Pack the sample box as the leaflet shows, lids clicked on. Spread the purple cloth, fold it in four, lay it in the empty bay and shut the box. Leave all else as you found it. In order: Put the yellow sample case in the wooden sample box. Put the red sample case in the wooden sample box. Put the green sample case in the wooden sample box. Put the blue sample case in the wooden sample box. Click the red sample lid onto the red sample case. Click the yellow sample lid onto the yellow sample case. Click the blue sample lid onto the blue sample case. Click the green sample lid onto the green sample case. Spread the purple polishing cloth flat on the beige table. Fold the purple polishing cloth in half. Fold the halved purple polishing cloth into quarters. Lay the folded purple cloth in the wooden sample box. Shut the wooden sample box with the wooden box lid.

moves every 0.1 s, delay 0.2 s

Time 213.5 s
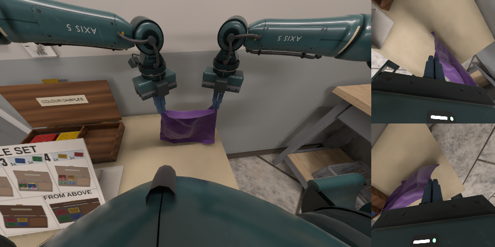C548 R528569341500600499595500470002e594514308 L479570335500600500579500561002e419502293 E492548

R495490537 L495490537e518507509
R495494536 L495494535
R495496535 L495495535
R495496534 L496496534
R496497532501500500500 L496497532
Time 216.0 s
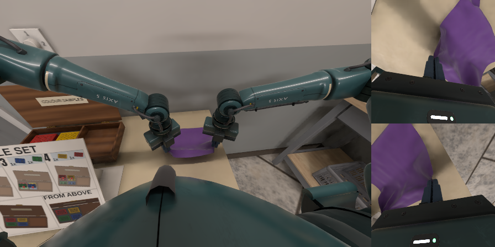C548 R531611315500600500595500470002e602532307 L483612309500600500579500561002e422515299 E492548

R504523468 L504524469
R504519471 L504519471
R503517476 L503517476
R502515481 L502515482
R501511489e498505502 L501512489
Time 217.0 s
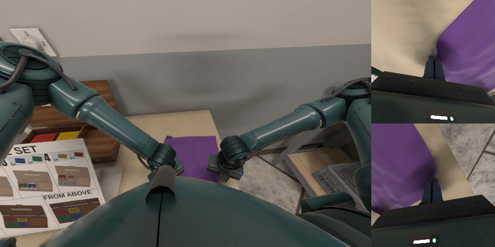C548 R534628294500600500596500470002e601542307 L485629288500600500579500561002e430526303 E492548

R501500500500500500525 L500500500500500500525
L499500500
R501500499 L499500499
R502500499 L498500498
R504500498 L497499497
R506499496 L496499495
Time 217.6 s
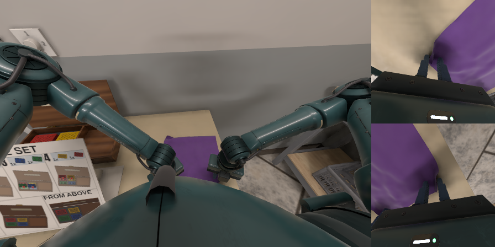C548 R535628294500600500596500470027e602542306 L485630287500600500579500561027e429526303 E492548

R508497494 L494498493e498495499
R510494494 L492495492
R508483495 L493485492
R505473498500503500500 L495476496499498500500
R503471508499512501500 L496472505499491499500
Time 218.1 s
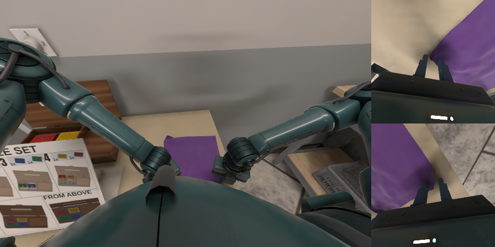C548 R539625291500600500595500470027e607540303 L482626284500600500579500561027e427523302 E492548

R501476518498521501500 L498473515499482498500
R500485523498526501500 L498481521499477498500
R499492524498527502500e504494497 L499490524499475498500e487495494
R498495524498527502500 L499495524499474498500e490499496
R499495524498527502500 L499496524499474497500e490501496
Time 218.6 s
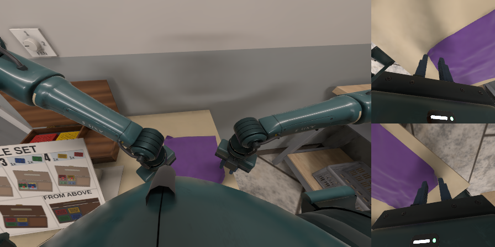C548 R539614300497600498579501438027e612534298 L481615291503600499556499583027e418515298 E492548

R499496524499527502500 L499496524499474497500
R499496524499527502500 L499495525499475497500
R499496524498527502500 L499495525499475498500
R498495523498526502500 L499495524499475498500
R499496520499523501500 L500496520499479498500
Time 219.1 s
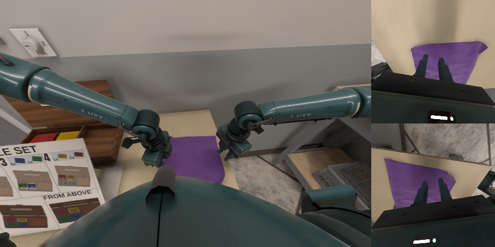C548 R539612312492600498539501408027e613534297 L480612305508600500512499599027e413516296 E492548

R499497515499517501500 L499497516500484498500
R499500508499509501500 L499499509500491499500
R500501503500503500500 L500501503
hold
R500501500 L500501500500500500500
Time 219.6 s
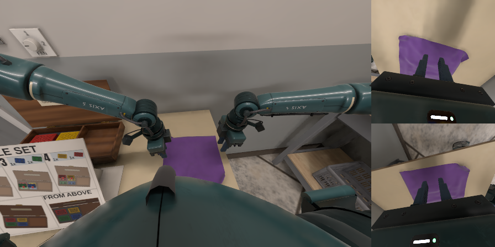C548 R538611319490599498513500401027e613534298 L480611311510599501487500599027e412517296 E492548

L500501500
hold
hold
hold
R500509498500502500517 L499509501500501500517
R501518497500504500500 L498518502500503500500
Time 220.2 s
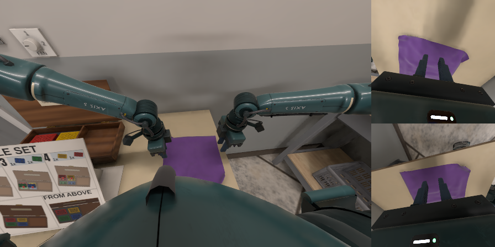C548 R538611319490599499514500401027e612534298 L480612311510599501487500599027e412517296 E492548

R501527496500505500500 L497527503500504500500e505514506
R501530495500505500500 L497530503501504500500e506516506
R501528496500504500500 L498528502500503500500
R501522498 L499522501500502500500e500519503
R500516499 L500515501e496518501
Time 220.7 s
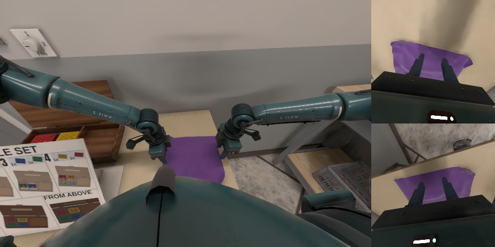C548 R539623317490599499506500400044e611540299 L479624312510599501492500600044e414525298 E492548

R500511500 L500511500e496515500
R500507500 L500508500
R500505500 L500505500
hold
hold
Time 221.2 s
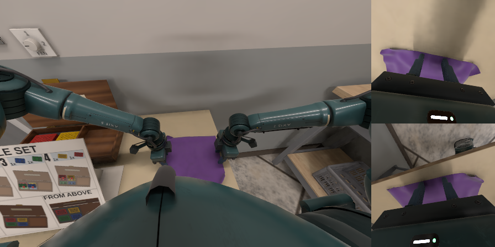C548 R539629317490599500506500400044e610543300 L479630313510599501493500600044e413531299 E492548

R500503500500500500490 L500502500500500500490
R500503500500500500490 L500502500500500500490
R500503500499500500490 L500502500500500500490
R501503500499500500490 L500502500500500500490
R501503500499500500490 L500502500500500500490
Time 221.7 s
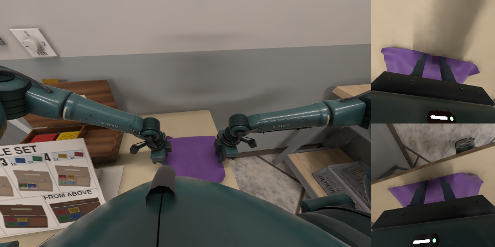C547 R539629317490599500505501400034e610543300 L479630313510599501494500600033e413532299 E492548

R501503499499500500490 L500502500500500500490
R500503499500500500490 L500502501500500500490
R500503499500500500492e499499501 L500502501500500500493
R501503499499500500493e500497501 L500502500500500500495
hold
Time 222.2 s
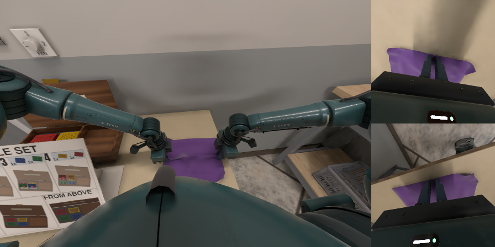C547 R539629317490599500505501400010e610542300 L479630313510599501494500600009e413532299 E492548

hold
hold
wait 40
R501493499 L499493499
R501482499 L500482499
R499469499 L501468499
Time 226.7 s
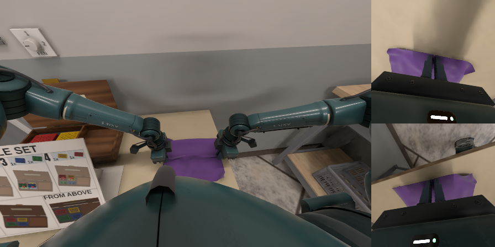C548 R539629317490599500505500400008e610541300 L479630313510599501494500600008e413531299 E492548

R500461498 L500461498
R500455498 L500455497
R500452498 L500452497
R500452498e506479492 L500451498e492471488
R500459501e503481495 L500459501e495476490
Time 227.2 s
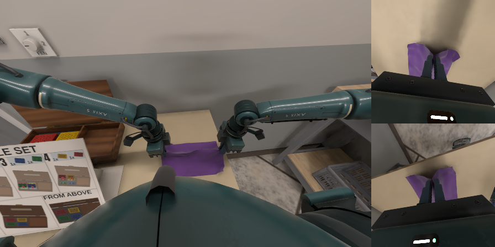C548 R539610316490599500505500400008e614533296 L479611312510599501493500600008e408519294 E492548

R499488511 L499489510
R498521521 L499521521
R498536528 L498536528
R498535530 L498535531
R498532531 L497532531
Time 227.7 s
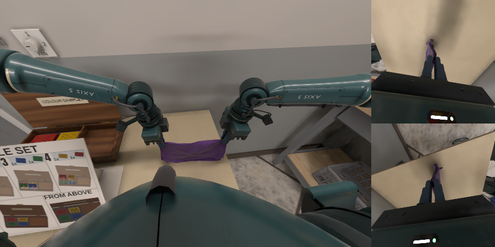C548 R538603322490599499505500400008e612532298 L478604317510599500494500600008e409519295 E492548

R498531532 L497531532
R498529533 L497528533
R498525532e482508514 L498525532
R497521530 L498520530
R498517528 L498517528
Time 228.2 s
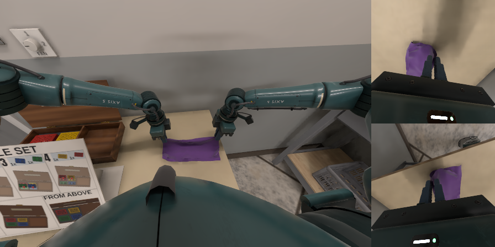C548 R537620338490599499505499400008e603539306 L477621334510599500494501600008e415532299 E492548

R498513525 L498512526
R498508523 L498508523
R498504519501500500500 L499504518
R499502513 L500503513
R500501507 L500501507
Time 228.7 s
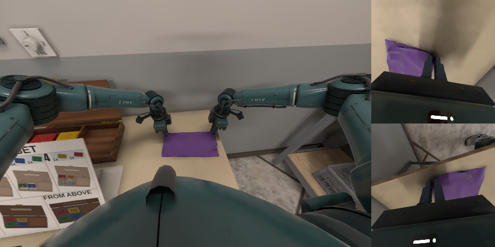C548 R536627352490599499505499400008e596542310 L476628348510599500494501600008e421540302 E492548

L499500502
R500500500
hold
hold
R500500501500500500522 L500500501500500500522
hold
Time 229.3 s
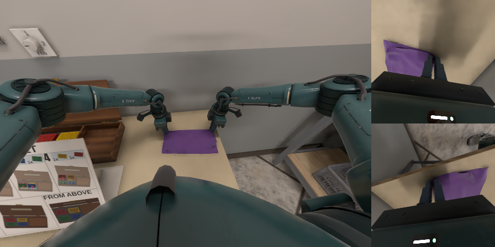C548 R536627355490599499505500400008e595543311 L476628350510599500494500600008e422540302 E492548

R500500502 L500500502
R500500503 L500500503
R499499505 L500499504
R499496506 L500497506
R499486507 L500486508e503492501
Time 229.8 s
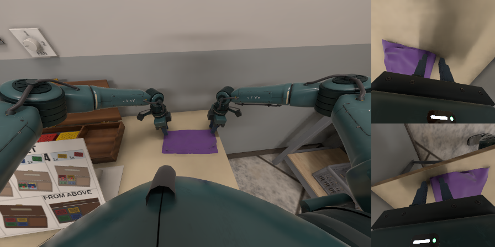C548 R536627356490599499505500400030e594543311 L476628351510599500494500600030e423541302 E492548

R500475508500502500500 L500475506501502500500e499483501
R500473505500509500500 L501470496502510500500
R499479501498518500500 L503474485502520500500
R497485499497525500500 L505482479502527500500
R497490497497528500500 L505492477503529501500
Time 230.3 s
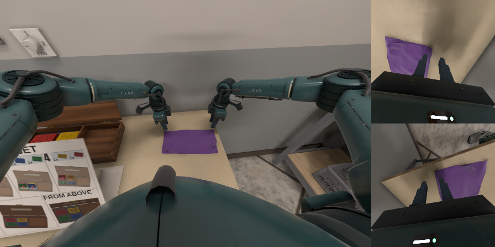C548 R536617359489599500496499400030e594538311 L476618352510599501504499600030e421533302 E492548

R496494496496529499500 L505497475503530501500
R496495496496530499500 L506498475503530500500
R494496495497530499500e497494501 L506498476503530500500
R494496494497530499500e497493501 L506498476503529500500e496498499
R492497495496530499500e495494502 L508497475503529502500e497493498
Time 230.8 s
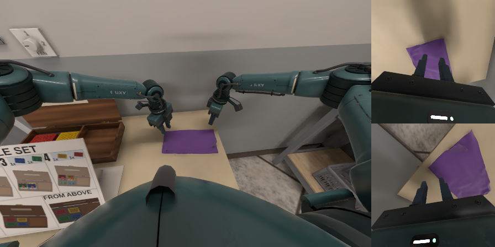C548 R534613357490599499447494416030e594536311 L479614339510599501555493583030e415530299 E492548

R490498496496530499500 L511498476504529503500e503492500
R481498497496529497500 L522497485506528504500
R470497498495527495500 L533497494508526506500
R459498497493526494500 L543498500509525508500
R454498496493524493500 L546498502510523508500
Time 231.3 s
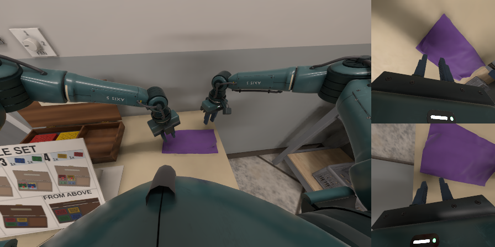C548 R526611355493600498410492456030e586534315 L487612329507600505590492543030e421526301 E492548

R458498497494520494500 L542498502510519507500
R467498498495515495500 L532498502508514506500
R482500498497509497500 L518499502504508503500
R494501499 L506501501
hold
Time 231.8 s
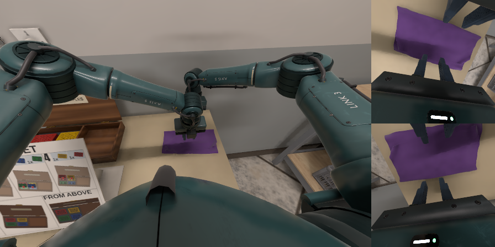C548 R506610353501599488400500492030e566535321 L507611330498598520600500509030e442525304 E492548

R500502500 L500502500
hold
hold
hold
R501508499500500500530 L499508501501502500530
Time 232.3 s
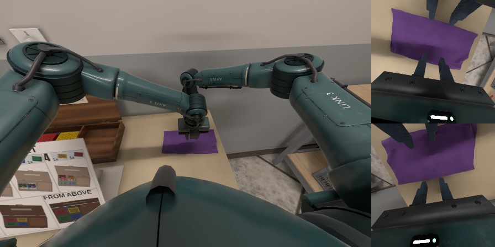C548 R506611353501599488400500493030e566535321 L507612330498598520600500508030e442526304 E492548

R502518497 L499518503501504500500
R503527496 L499527504500504500500
R503529495 L499529504500504500500
R502527496 L499527502500503500500
R500522499 L499521501500502500500
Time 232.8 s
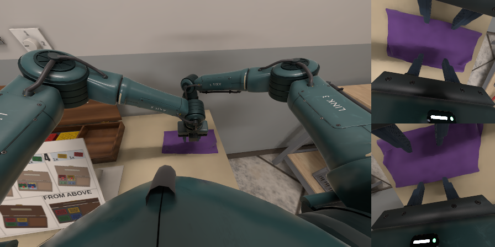C548 R507619352501599487400500493055e566540320 L507620331499598521600500503056e443532305 E492548

R500516500 L499515501
R500511500 L500511500
R500507500 L501507500
R500504500 L500504500
R501503500 L500502500
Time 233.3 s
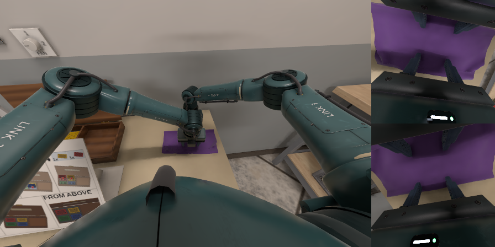C548 R507629351501599488400500493060e564545320 L507629332500598521600500500060e444537305 E492548

hold
hold
L500502500
R500503500 L500503500
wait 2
R501503500500500500490 L500503500500500500490
R501503500500500500490 L500503500500500500490
R501503500500500501490 L500503500499500500490
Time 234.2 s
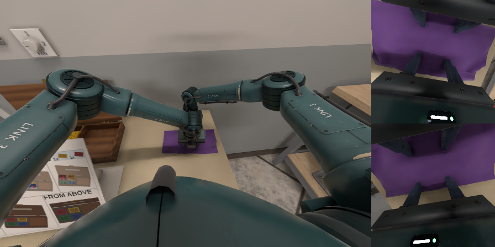C547 R507629352501599488400500493060e564545321 L507630332500598521600500500060e444537305 E492548

R500503499500500501490 L499503500499500500490
R500503499499500500490 L499503500500500500490
R500503499499500500490 L499503500500500500490
R500503500500500500490 L500503500500500500490
R500503500500500500490 L500503500500500500490
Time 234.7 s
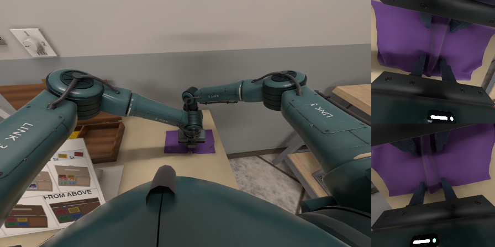C547 R507629352501599488400500493036e564545321 L507630332500598521600500500033e444537305 E492548

R500503500499500500490 L500503500500500500490
R501503499499500500490 L500503500499500500490
R501503499500500500490 L500503500499500500491
R501503500500500500494 L500503500500500500494
R500503500499500500494 L500503500500500500495
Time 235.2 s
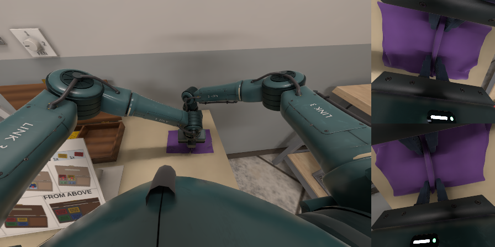C547 R507629352501599488400500493012e564545321 L507630332500598521600500500010e444538305 E492548

Le503497500
hold
L500503499
hold
hold
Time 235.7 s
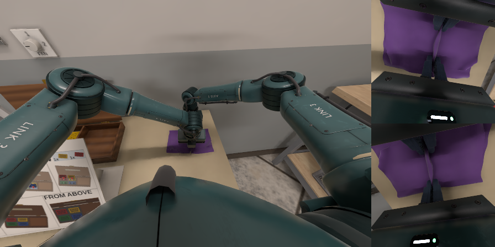C547 R507629352501599488400500493003e564545321 L507630332500598521600500500008e445537305 E492548

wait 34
R503494499 L503494499
R507484499 L507484499
R511472501 L512473500
R515466501 L515466500
R522463500 L521463500
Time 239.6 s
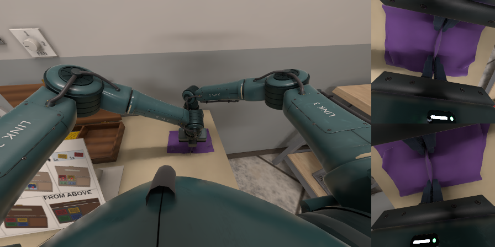C548 R509625351501599488400500493003e568541320 L509626332500598521600500500006e446533305 E492548

R527462500e529475493 L527462500
R529461500e529475491 L530462499
R530463500500500500500e529478489 L530463499
R528468501 L528468500
R522477501 L523478500
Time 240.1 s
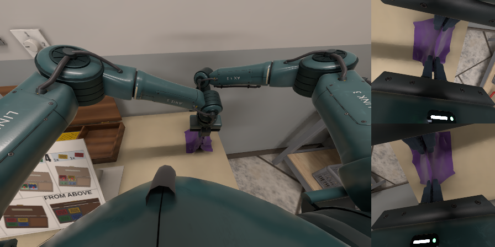C548 R522605351501599488400500493003e583529316 L522606332500598521600500500006e455525303 E492548

R505502500 L505503500
R487526500 L486526501
R474536500 L474536501
R470534500 L470533501
R469531500 L469530499
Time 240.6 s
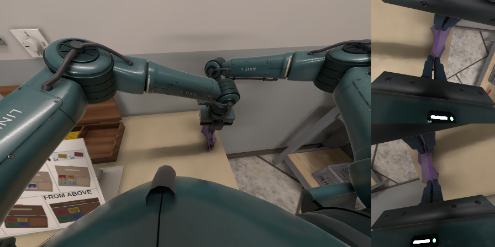C548 R525604351501599488400500493003e582531317 L525605332499598521600501500006e455526304 E492548

R469529500 L468529500
R469527500 L468527500
R469524500 L469524500
R470519500 L470519500
R471515500 L472515500
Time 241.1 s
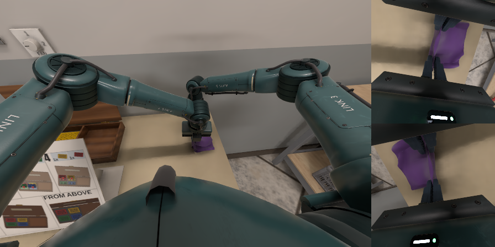C548 R508620351501599488400500493003e566540320 L508621332500598521600500500006e442532305 E492548

R474510500 L475510500
R478507499 L478507500
R483504500 L482504500
R487502500 L487503500
R493501500 L493501500
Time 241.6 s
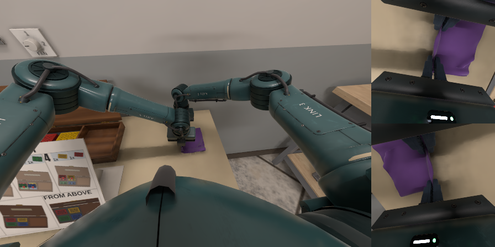C548 R495626351501599488400500493003e553545320 L495627332500598521600500500006e432533304 E492548

hold
L500500500
R500500500
hold
hold
R499500500500500500529 L500500500500500500526
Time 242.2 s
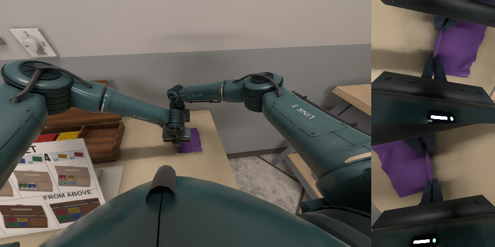C548 R492626351501599488400500493003e551546320 L492628332500598521600500500007e431533304 E492548

L499500500
R498500500 L498500500
R498500500 L497500500
R496500500 L496500501
R493498500 L495499501
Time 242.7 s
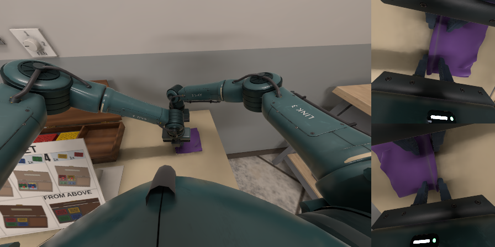C548 R491626351501599488400500493032e550546320 L491628331500598521600500500033e430533304 E492548

R490494500 L493498500
R489487500 L492497500
R493476501500498500500 L492491500e494490498
R502468501501495501500 L493484499
R522470504503488503500 L495478499
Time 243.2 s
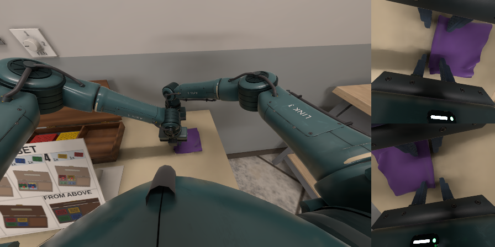C548 R487621351501599488400500492032e547543320 L488626332500598521600500500033e427530303 E492548

R542478506504482504500e550478502 L498476499
R555484507505477505500 L500479501
R557486507506474506500 L502484500
R556486506506473506500 L503489500
R551484504505473505500 L503492500
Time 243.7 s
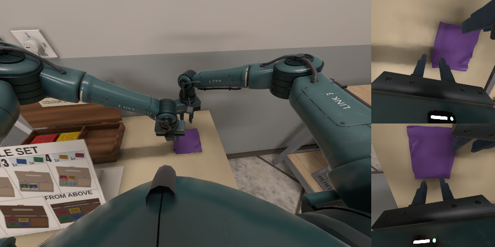C548 R508610354496600496409495458032e572534319 L487616332500598521600500500033e424524302 E492548

R542480497504472503500 L503494500
R531475490503471501500 L502495500
R524471485502471499500 L502496500
R521470484501472499500 L502496500499500500500
R520471483500472499500 L503496501498500500500
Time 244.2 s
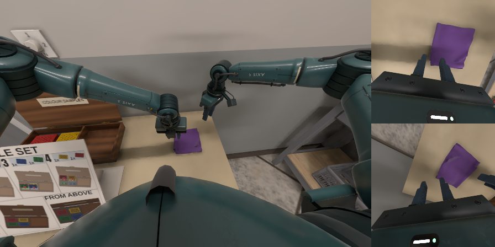C548 R529598351492600500442495418032e595529311 L488612332500598521600500500033e425522301 E492548

R520471483501471499500 L503496501
R520470483501471499500e518487484 L503496502498500500500
R520470484501472498500 L503496504497500500500
R520471484501472498500 L503497506497500500500
R520471484501471499500 L503498507497500500500
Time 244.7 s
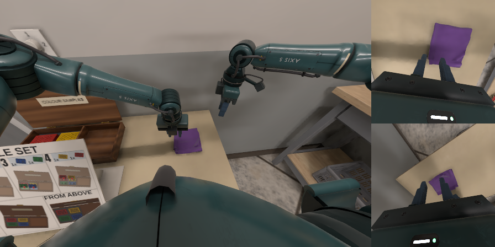C548 R540581342495600499491498400032e605522302 L489609333500599517600500500033e426521302 E492548

R520470483501471499500 L503499509496500500500
R520470483501472499500 L502499510495500500500
R520471484500472499500 L502499509495500500500
R520471484501471499500 L502499509495500500500
R520470484501471499500e512494483 L502500509495500500500
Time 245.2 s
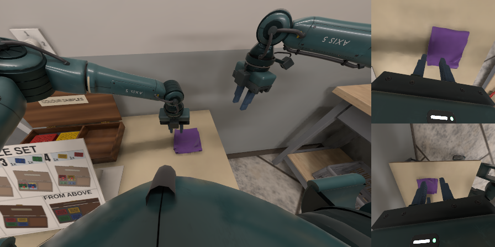C548 R550565333497600499543500410032e614520293 L491608337500600509600500500033e428524303 E492548

R520471484501472498500 L502500509495500500500
R517475487501476499500 L502499507495500500500
R513482490500482499500 L502499505496500499500
R507490494500490499500 L501500503
R502498498 L500502502500500500500
